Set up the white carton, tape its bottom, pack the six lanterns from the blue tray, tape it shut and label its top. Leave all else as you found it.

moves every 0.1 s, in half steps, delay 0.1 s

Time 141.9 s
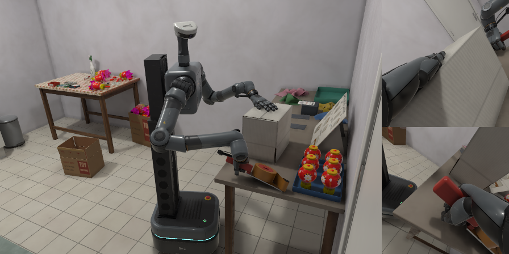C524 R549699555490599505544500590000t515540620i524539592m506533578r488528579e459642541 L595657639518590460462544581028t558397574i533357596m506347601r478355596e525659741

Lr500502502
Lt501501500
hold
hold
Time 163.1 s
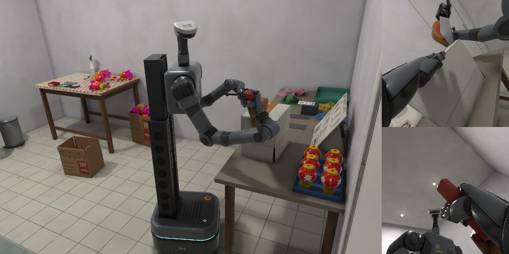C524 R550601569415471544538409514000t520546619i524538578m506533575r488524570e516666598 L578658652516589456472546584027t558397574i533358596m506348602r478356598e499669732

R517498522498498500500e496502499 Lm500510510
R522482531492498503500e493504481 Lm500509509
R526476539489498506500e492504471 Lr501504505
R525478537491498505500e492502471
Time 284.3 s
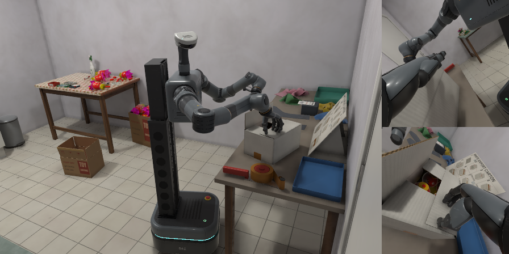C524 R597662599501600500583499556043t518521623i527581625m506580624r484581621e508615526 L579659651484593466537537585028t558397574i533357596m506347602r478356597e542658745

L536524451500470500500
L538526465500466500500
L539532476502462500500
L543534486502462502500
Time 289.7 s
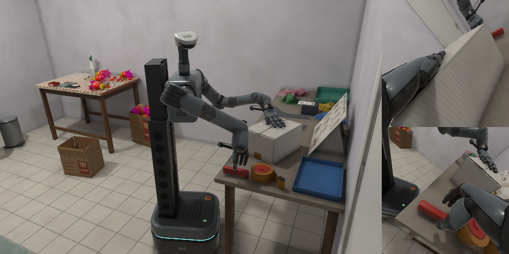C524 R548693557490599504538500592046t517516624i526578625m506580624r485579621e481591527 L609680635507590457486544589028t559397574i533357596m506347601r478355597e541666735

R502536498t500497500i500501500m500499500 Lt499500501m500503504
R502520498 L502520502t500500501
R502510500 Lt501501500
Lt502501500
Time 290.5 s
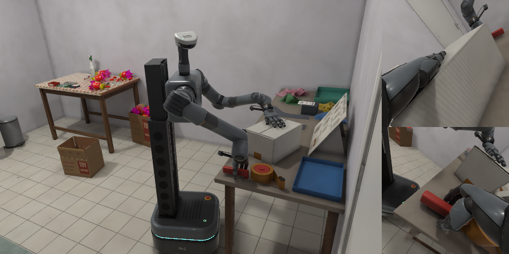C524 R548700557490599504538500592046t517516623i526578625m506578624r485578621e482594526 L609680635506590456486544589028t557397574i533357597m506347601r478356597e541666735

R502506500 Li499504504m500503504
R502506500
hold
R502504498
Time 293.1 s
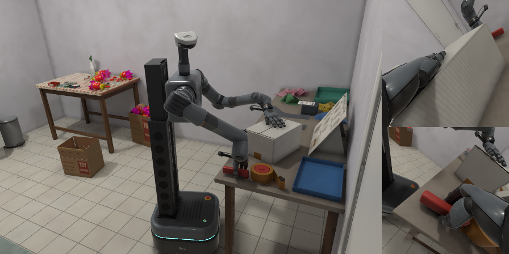C524 R548701557491599504538500592017t517527623i525561625m506561624r486560621e482595525 L609680635507590457486544589028t558397574i533357596m506347601r478356597e541666735

Rt503526491i499485494m500493497
Ri499484494m500492497r500495498
Rt501510497i499490497r500498499
Ri499489496m500498500r500499500 Lt498500500
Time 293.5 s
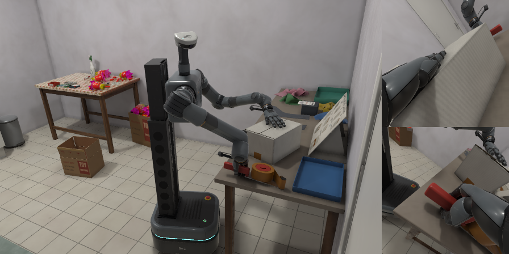C524 R548701557490599504538500592000t518542619i524553622m506553621r487556619e482595525 L609680635507590456486544589028t559397574i533357596m506347601r478356597e541667735

Ri499488496
Rt498487501i500500499m500501500 Lt496499501m500505505
Rt498486501m500501500 Lt493498501
Rt497485501i500501500 Lt499500500
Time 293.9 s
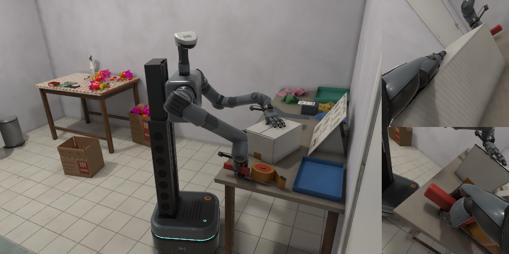C524 R548701557490599504539500592004t516533621i524553622m506553621r487556620e482595525 L609680635507590456486544589028t557397574i533357596m506347601r478356597e541667735

Rt497483501 Lt501500500
Rt497485501 Lt502501500
Rt498492501
Rt501509500 Lt503501500
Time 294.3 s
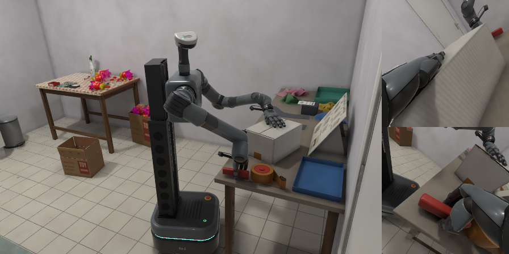C524 R548701557490599504538500592022t513515622i524554623m506554621r487556620e482595525 L609680635507590457486544589027t555396574i533357596m506347601r478356597e541666735

Rt503515499 Lt502501500
Rt503516498 Lt504501500
Rt504522495 Lt503501500
Rt505525493
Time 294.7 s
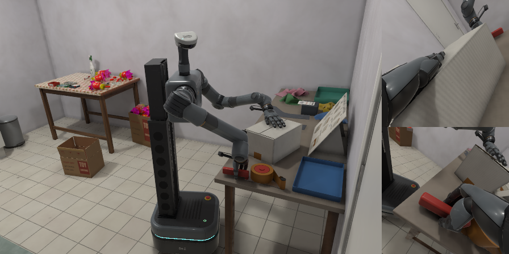C524 R548701557490599504538500592016t514524622i524557623m506556622r487557620e482595525 L609680635507590457486544589027t557396574i533357596m506347601r478356597e541666735

Rt505525491r500500499 Lt504501500
Rt504516493r500500499
Rt501506497i499489496m500490494r501490495
Rt499495503r501490495 Lt504501500
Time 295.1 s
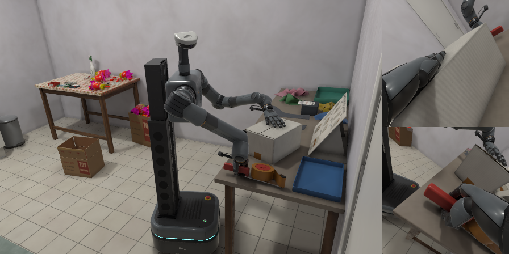C524 R548701557490599504539500592000t518542617i525558624m506551620r487554618e482595525 L609680635507590456486544589028t558397574i533357596m506347601r478356597e541666735

Rt498491503m500491494r501490495 Lt503501500
Rt497487503i499494497m500491493r501491494
Rt496485502i500495497m500491493r501491494 Lt499500500m500504505r501502503
Rt497487502i500495497m500492492r501491493 Lt501501500
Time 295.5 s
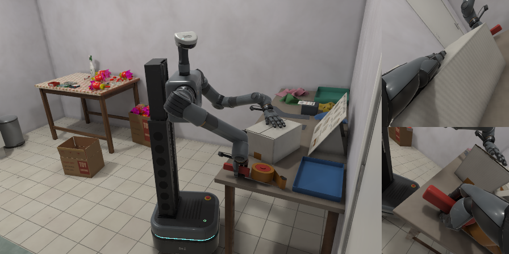C524 R548701557490599504538500592000t515528621i524547619m506540612r488542611e482595525 L609680635507590456486544589028t559397574i533357596m506347601r478356597e541666735

Rt499498501m500492492r501492493
Rt501506499m500493492r501492493 Lr501502502
Rt502509499m500493492r501492492 Lt504501500r501501502
Rt502510498m500494491r500493492 Lm500504504
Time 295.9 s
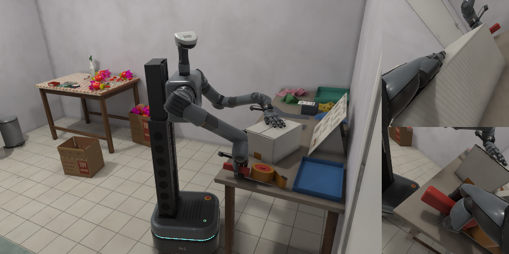C524 R548701557490599504538500592000t515525621i523543617m506532603r488533604e482595525 L609680635507590456486544589028t559397574i533357596m506347601r478355597e541666735

Rt502513498r500493492 Lt503501500
Rt501514498m500496493r500493492 Lt500501500
Rt501512499m500496493r500494492 Lr501502503
Rt499505499r500494492 Lt500500501m500505505
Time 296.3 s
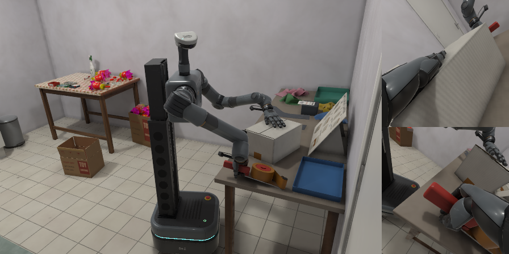C524 R548701557490599504538500592000t517530622i523543617m506531601r489527597e482595525 L609680635507590457486544589029t559397573i533357596m506347601r478355597e541666735

R502496500t499502499m500495492r500494491 Lt499500501
R502488500t498501499r500495491 Lr501503503
R502482500t498501499r500495491 Lt500500501r501502502
Rt498501499r500495491 Lm500505505r501502503
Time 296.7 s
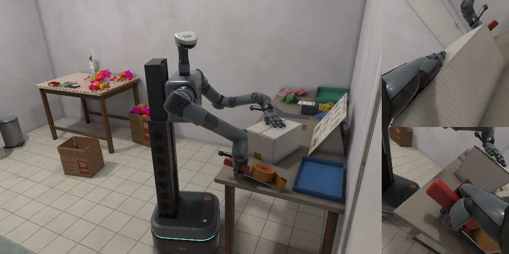C524 R548699557490599504538500592000t517529621i523543617m506531600r489523589e482594526 L609679635507590456486544589028t559398574i533358597m506348602r478356598e541666735

Rt498501500m500496493r500496491 Lr501501501
R504500499t498503500 Lt499499500m500505506
Rt499505501m500496493 Lr500501500
Lm500505506
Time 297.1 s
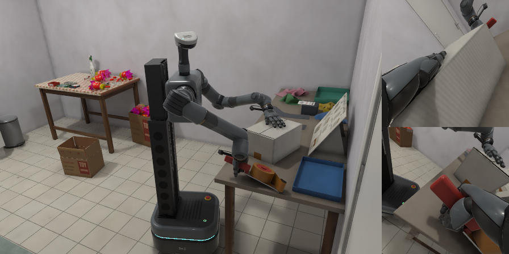C524 R548699557490599504538500592000t517528622i523543617m506530599r489521583e482594526 L609680635507590456486544589028t559397574i533357596m506347601r478355597e541666735

Rt499504498i500499498m500503499r500504501 Lt501500500m500505505r501503502
Rt499505497i500496496m500497493r500503500 Lt499499500
Rt499504496i500494495m500495492 Lr501503503
Rt499503498i500493495m500495491r500501499 Lt499500500
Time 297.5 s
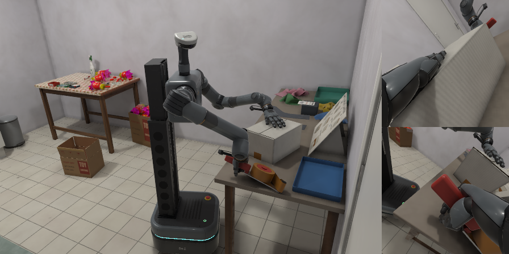C524 R548699557490599504538500592000t517530620i523541614m506531597r489524584e481593526 L609680635507590456486544589028t559397574i533357596m506347601r478356596e541666735

R502500500t499502500i500494495m500496492r500501499 Lt499500500
Rm500497493r500502499
Ri500495496m500498494 Lt498499500
Ri500496496m500499495 Lm500505506
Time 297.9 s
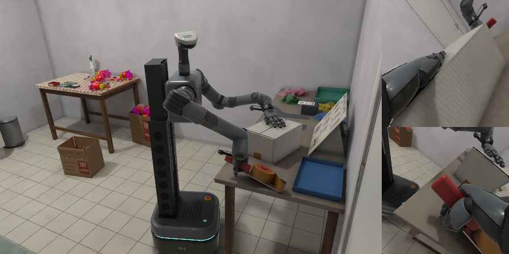C524 R548699557490599504539500592000t517528621i523538612m506528590r489526584e481593526 L609680635507590457486544589028t558397574i533357596m506347601r478356596e541666735

Rt499504499m500499495r500501500
Ri500496496m500500496r500502500 Lt499500501
Ri500496495m500500496 Lr501502503
Rm500500496r500502499 Lr501502503
Ri500496495m500501496 Lt500500501r501503504
Rt501505499i500499498m500504500r500502498 Lr501502503
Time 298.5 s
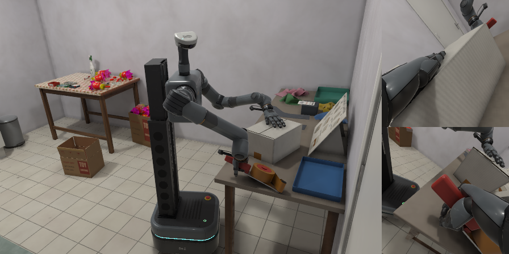C524 R548699557490599504539500592000t515527621i523536608m506528583r488528585e481593526 L609680635507590456486544589028t558397574i533357596m506347602r478356597e541667735

Ri500497496m500501497r500497492 Lt501500500r501502503
R502500500i500496495m500500496
Rm500499495 Lr501502502
Ri500495495 Lt497499500r501502502
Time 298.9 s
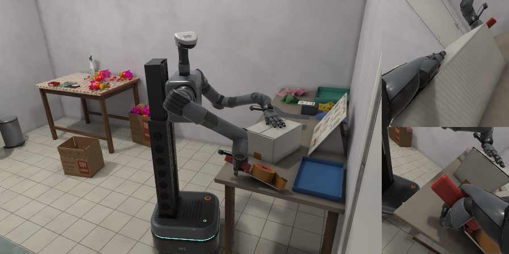C524 R548699557490599504539500592000t515528621i523535606m506529580r488526581e482593526 L609680635507590456486544589028t559397574i533357596m506347602r478356597e541667735

Rt500502499i500496495r500499497 Lm500505505r501502502
Rt500501499i500496495 Lt499500500r501502502
Rt500499499i500497495
Lt501501500
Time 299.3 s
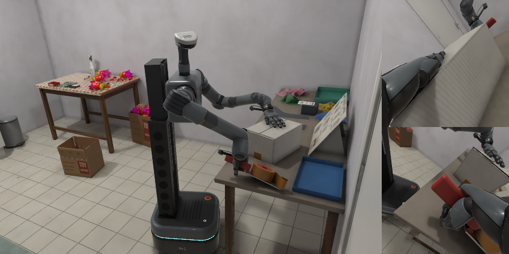C524 R548699557490599504538500592000t515527620i523532601m506529579r488526580e482593526 L609680635507590456486544589027t557396574i533357596m506347601r478356597e541667735

Lt500501500
Rt502508498i500499496 Lt499500501r501502503
Ri500499496 Lt501500501r501502503
Ri500499496 Lt502501500
Ri500501498m500503500r500503499 Lt501500500
